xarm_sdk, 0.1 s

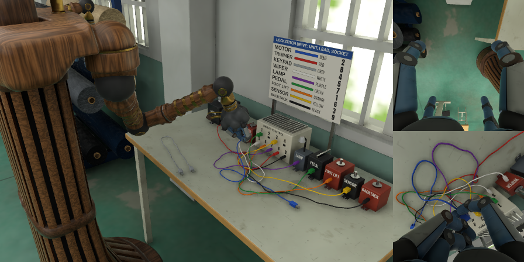R 622 -284 941, 36 -8 -93, 91 -19 37, 0, tips 0 33 124, 9 -1 163, -1 -29 69, -9 -1 163. L 400 650 1161, 0 0 -100, 67 -74 0, 195, tips 0 110 179, 110 0 179, 0 -110 179, -110 0 179. Base. Camera -352 -1149 1640, 57 69 -45, 77 -64 -2
right.set_servo_cartesian([621.6, -284.0, 941.4, 158.2, 0.2, 78.2])
right.set_gripper_position(0)
right.move_thumb(0.0, 32.9, 124.5)
right.move_index(8.8, -0.6, 163.3)
right.move_middle(-0.7, -28.8, 68.6)
right.move_ring(-9.1, -0.9, 163.2)
left.set_servo_cartesian([399.5, 650.3, 1161.4, 179.8, 0.1, 42.2])
left.set_gripper_position(850)
left.move_thumb(0.0, 109.7, 178.8)
left.move_index(109.8, 0.0, 178.8)
left.move_middle(0.0, -109.7, 178.9)
left.move_ring(-109.8, 0.0, 178.8)
base.move(0.0, 0.0, 0.0)

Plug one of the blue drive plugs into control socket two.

right.set_servo_cartesian([664.1, -278.6, 921.5, 159.5, 0.1, 86.2])
right.move_thumb(0.0, 33.5, 123.0)
right.move_index(-4.5, -0.8, 152.6)
right.move_middle(0.6, -25.8, 59.1)
right.move_ring(3.7, -0.2, 153.1)
left.set_servo_cartesian([399.7, 650.3, 1161.4, 179.8, 0.1, 42.2])
